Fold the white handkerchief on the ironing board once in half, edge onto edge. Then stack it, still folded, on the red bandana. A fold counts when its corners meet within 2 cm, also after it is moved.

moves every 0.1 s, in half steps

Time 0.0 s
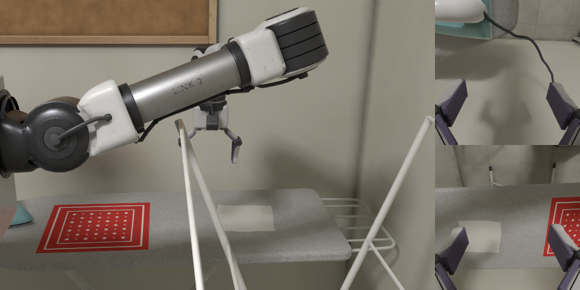C519 R499615545500600500401500490096e531538476 L306628593500600500401500490096e313530527

R499498495 L498498496
R503504499
R508514507
R515532521500502500500 L499500497
R526550534500504500500
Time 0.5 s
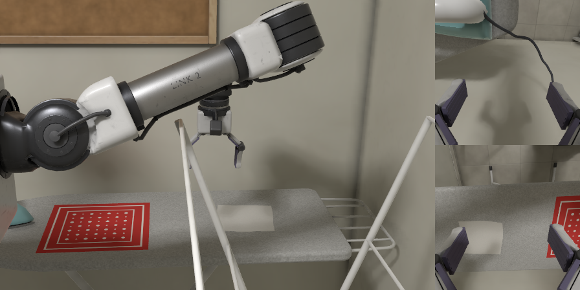C519 R501620548500600499400500490096e530536479 L306628593500600500401500490096e313530527

R535564547501504498500 L498500499
R539572552503506499500
R540574554503506499500
R541576555503506499500
R541576555
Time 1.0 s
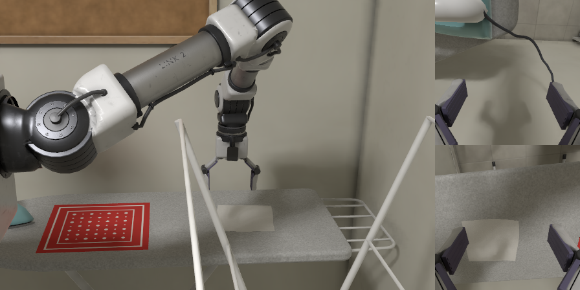C519 R511638561500600499400499495096e519533500 L306628593500600500401500490096e313530527

R541576555503504499500
R538572553503506499500
R535568550
R529556541504504498500
R520538529
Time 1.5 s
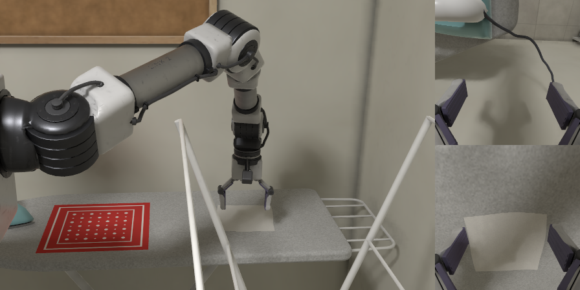C519 R521657575500600499400500499096e507545521 L306628593500600500401500490096e313530527

R511518513
hold
hold
R498496496
hold
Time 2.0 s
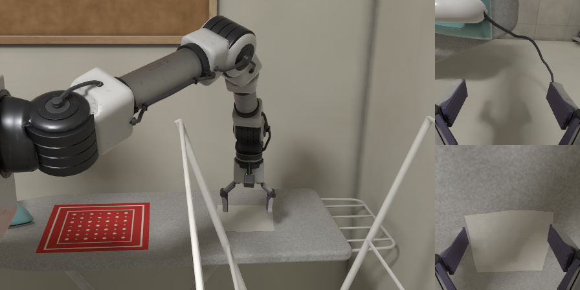C519 R522659577500600500400500499096e506548523 L306628593500600500401500490096e313530527

hold
hold
R499494495
R497494493
R497494493
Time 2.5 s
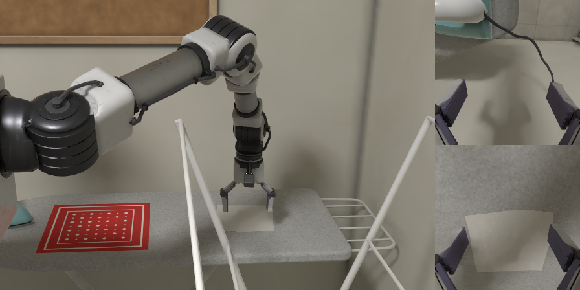C519 R522659576500600500400500499096e506547523 L306628593500600500401500490096e313530527

hold
hold
hold
R498504499
R497512501
R497524505
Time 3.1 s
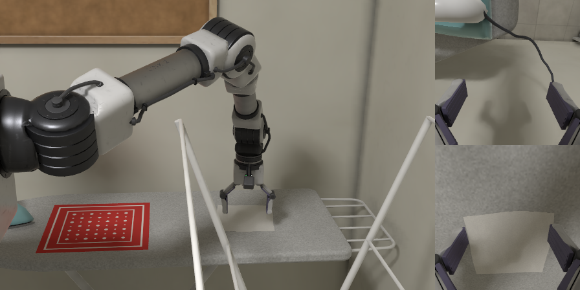C519 R522661577500600500400500499096e505548524 L306628593500600500401500490096e313530527

R497534510
R497540510
R498540508
R498534503500500500500
R498524499
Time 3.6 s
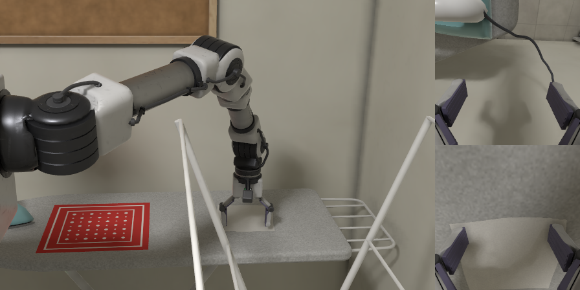C519 R522671579500600500400500499096e501557529 L306628593500600500401500490096e313530527

R498516496
R498508496
hold
hold
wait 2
R499500497
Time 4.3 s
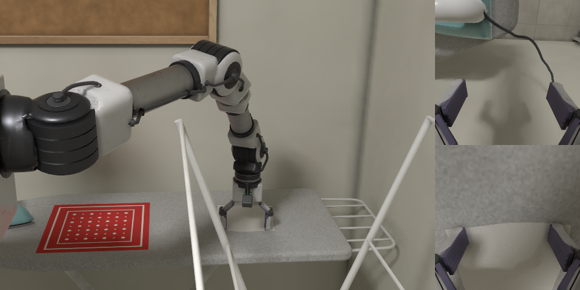C519 R521673579500600500400500499096e500560530 L306628593500600500401500490096e313530527

R499502497
R498502496
R498504496
hold
R498502496500500500490
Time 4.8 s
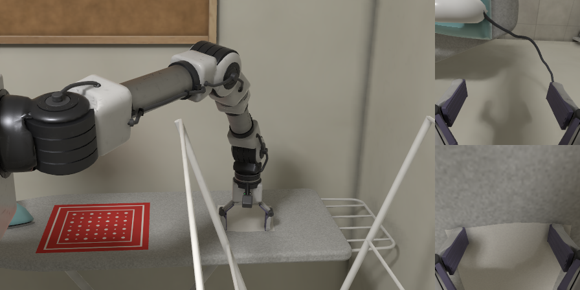C519 R521673579500600500400500499096e500560530 L306628593500600500401500490096e313530527

R498500496500500500490
R499498497500500500490
R500502496500500500490
R500502496500500500490
R499504495500500500490
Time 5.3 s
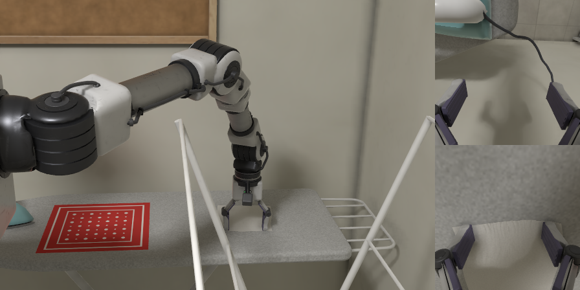C519 R521672579500600501400500499083e500559530 L306628593500600500401500490096e313530527

R498504496498500499490
R499504495498500499490
R500504496500500500490
R502504497500502500490
R500504496500502500490
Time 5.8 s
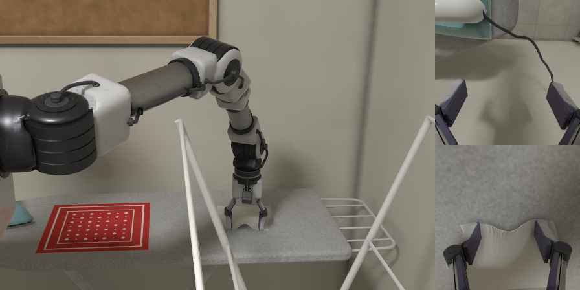C519 R521671580500600500400500499068e500558530 L306628593500600500401500490096e313530527

R500504496500500500490
R499504495500500500490
R499504495498500499490
R499504495
R500504496500500500497
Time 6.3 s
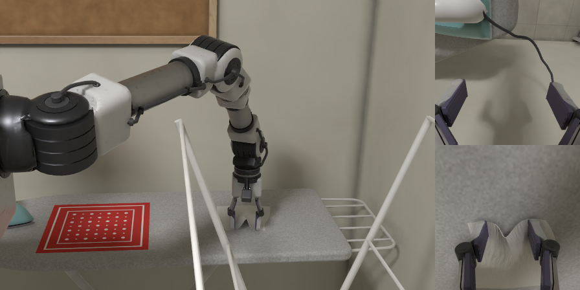C519 R521670580500600500400500500051e500558530 L306628593500600500401500490096e313530527

hold
hold
R500502496500500500490
R500502496500500500490
R499504495500500500490
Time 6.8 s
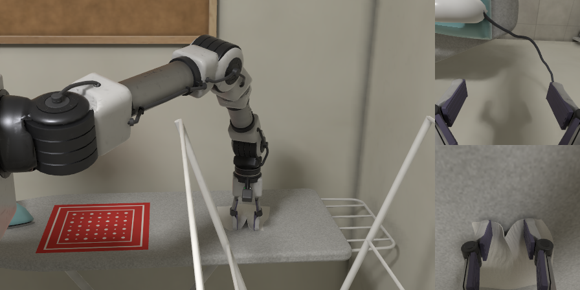C519 R521669580500600500400500500041e501557529 L306628593500600500401500490096e313530527

hold
R499504495
hold
R499502495500500500493
hold
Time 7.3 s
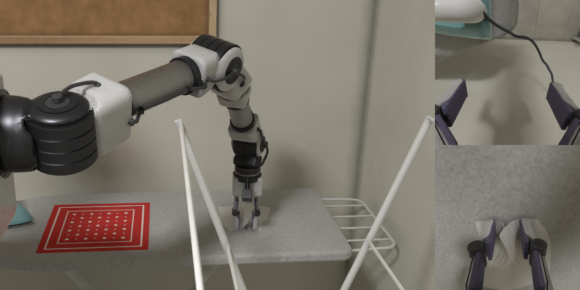C519 R521669579500600500400500500027e501557529 L306628593500600500401500490096e313530527

hold
hold
R500502496500500500492
hold
hold
hold
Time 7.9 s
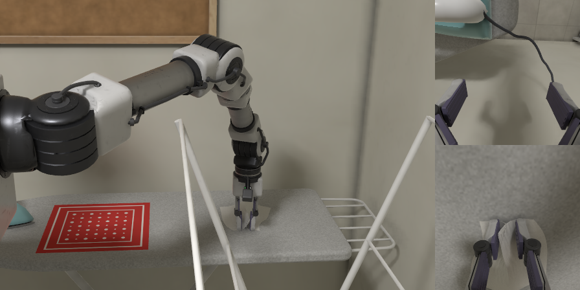C519 R522669579500600500400500500020e501557529 L306628593500600500401500490096e313530527

R498502496500500500493
hold
hold
hold
R499504495500500500493
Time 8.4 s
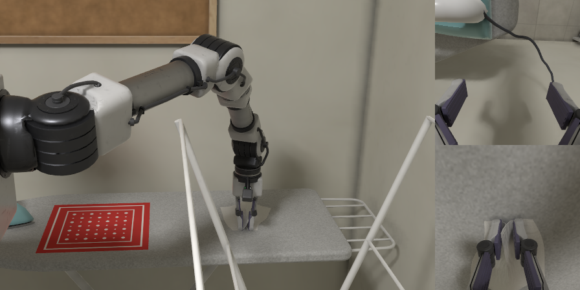C519 R521669580500600500400500499014e501557529 L306628593500600500401500490096e313530527

R499502495500500500493
hold
R500502496498500499495
hold
hold
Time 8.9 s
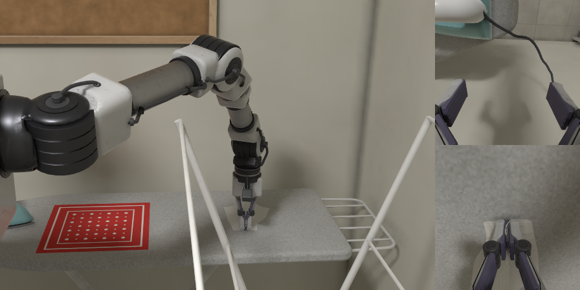C519 R521669579500600500400500499003e501557529 L306628593500600500401500490096e313530527

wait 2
R495490497502502501500
R489482498501504503500
R481462500500504507500
R473444502501506510500
R462438505503508511500
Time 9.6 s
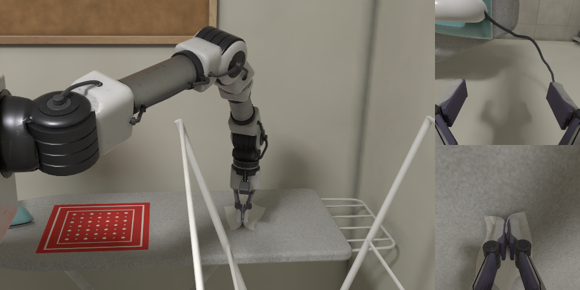C519 R519665580497600501400497502003e502552527 L307628593500600500401500490096e313530527

R448444508502510513500
R428458515501512517500
R410474520502514520500
R401484524503514523500
R397486524503514523500
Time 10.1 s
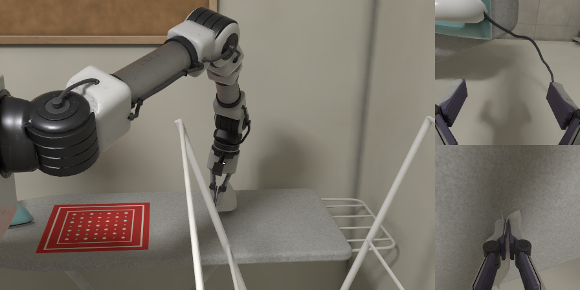C519 R500654585482598504402482513003e497544528 L306628593500600500401500490096e313530527

R395486523504514524500
R396488521504516524500
R404490519504514524500
R416498512506512525500
R444512496508510529500
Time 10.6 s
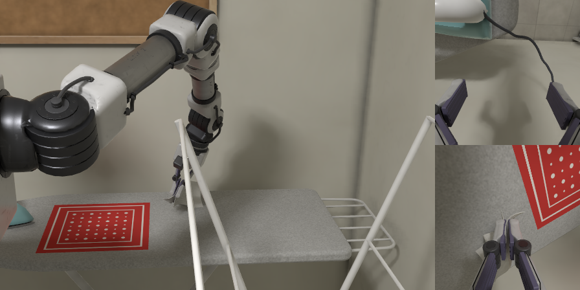C519 R475652591465593510410463523003e488542533 L306628593500600500401500490096e313530527

R473526479509506531500
R500536465509504531500
R514540457507502530500
R518538455506502525500
R519532458505502519500
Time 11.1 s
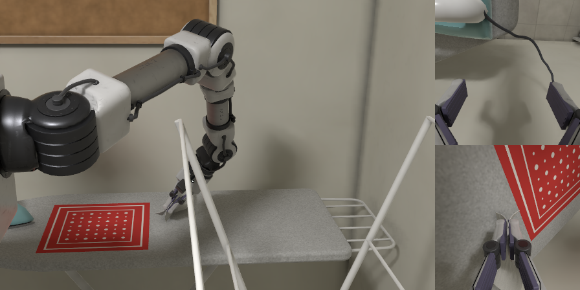C519 R474661583443580517423440523003e497551531 L306628593500600500401500490096e313530527

R516526458503502514500
R514522457503502511500
R512516461500502507500
R513512463
R509508470498500503500
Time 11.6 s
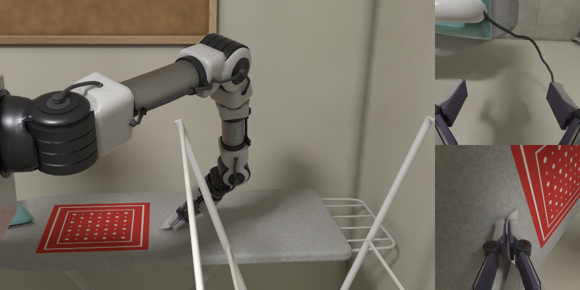C519 R478667574436575519429434524003e505556526 L306628593500600500401500490096e313530527

R505504480
R502500489
hold
hold
hold
R500492500499504502500
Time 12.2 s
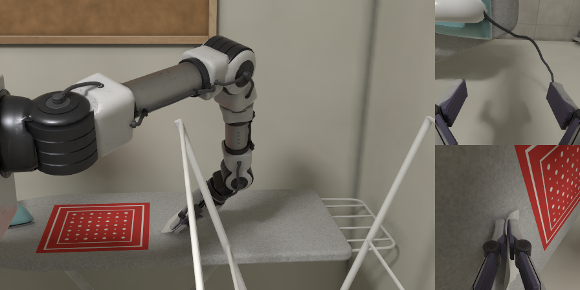C519 R479668571436574519430433524003e506557525 L306628593500600500401500490096e313530527

R501486503495510504500
R502476508489516507500
R503468511484522511500
R502462515482526515500
R502460515481528516500
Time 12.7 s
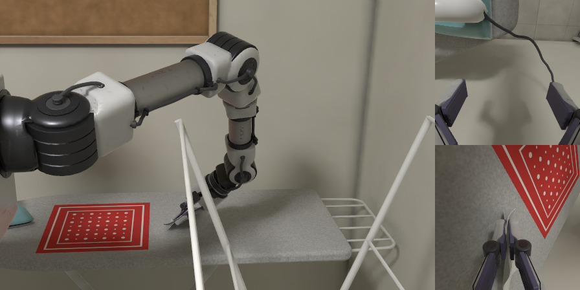C519 R480662574433571521440431541003e508555523 L306628593500600500401500490096e313530527

R504460516479528515500
R504460516480530514500
R504458516480530514500
R502458515482528515500
R502458515481528516500
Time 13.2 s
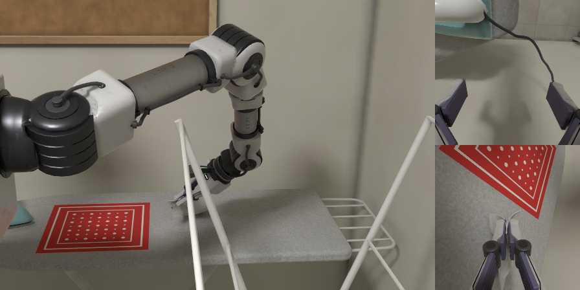C519 R481652579430567526463435566003e510551520 L306628593500600500401500490096e313530527

R500460516481528516500
R493458519479530515500
R489456522479530515500
R485456521480528514500
R485458521482528515500
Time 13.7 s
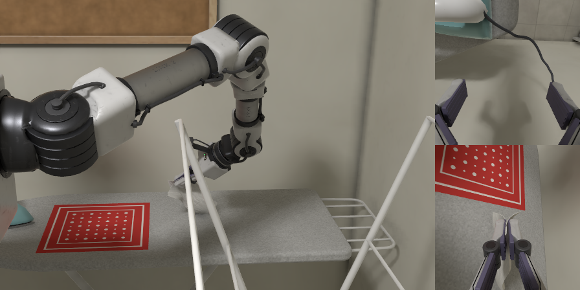C519 R480642585429563532490446583003e511546517 L306628593500600500401500490096e313530527

R485458521482528515500
R485458521481530516500
R480458521479530515500
R477462523479530515500
R462472531480528514500
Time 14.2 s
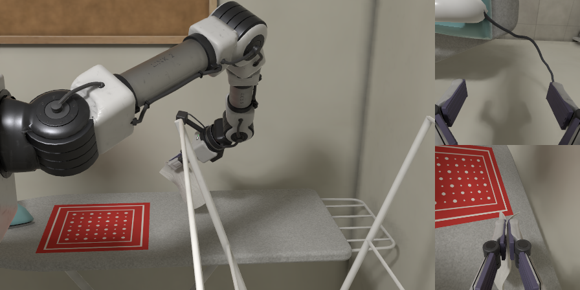C519 R476633590430560539517460590003e509540517 L306628593500600500401500490096e313530527

R448484536482528515500
R432492543481528516500
R425498546481530516500
R422500548480530514500
R421502546480530514500
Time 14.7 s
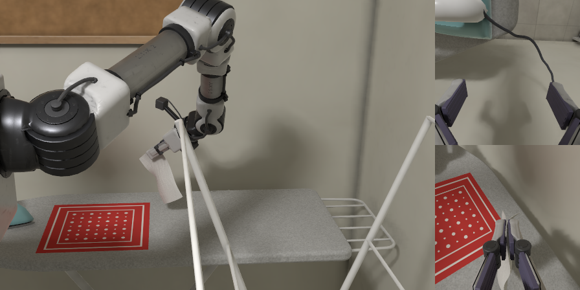C519 R460631603433559546546483587003e494537528 L306628593500600500401500490096e313530527

R425500543482528515500
R431500540484526514500
R449500530489520510500
R465500519491514506500
R481498507
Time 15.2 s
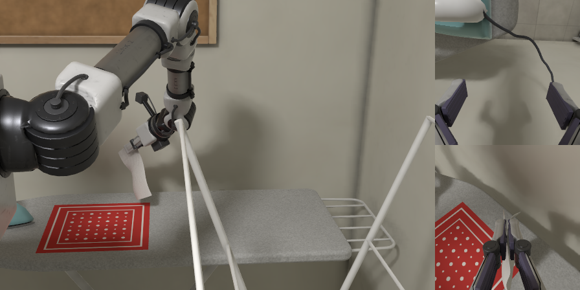C519 R445631612437559551563500578003e478536536 L306628593500600500401500490096e313530527

hold
R499498497
hold
hold
hold
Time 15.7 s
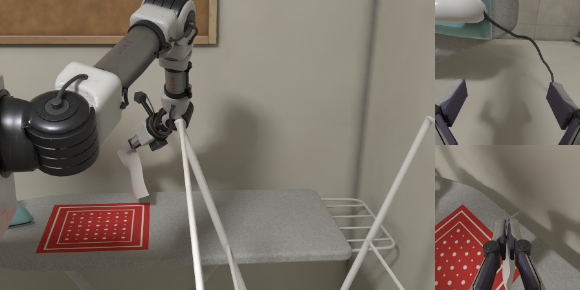C519 R444631613437559551563500577003e477536536 L306628593500600500401500490096e313530527

R495506492
R491518488
R482536480
R474546470503498499500
R463546457505496496500
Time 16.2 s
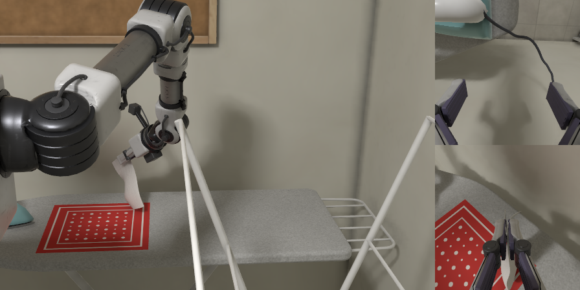C519 R440639609437558551563499578003e475539538 L306628593500600500401500490096e313530527

R458540449506494494500
R454536441509492494500
R455532440510490492500
R462528444512488488500
R469528451516484486500
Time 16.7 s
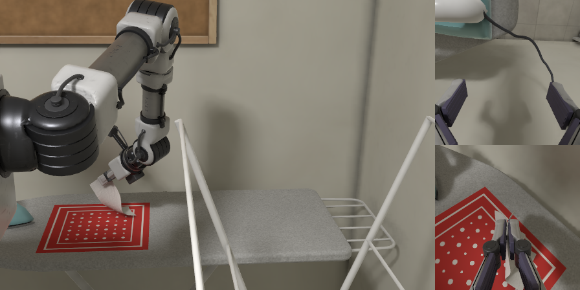C519 R430648595438559552556487582003e469541541 L306628593500600500401500490096e313530527

R477530458520480482500
R482528461521476480500
R485526463522476478500
R485524463521476480500
R486522466522476478500
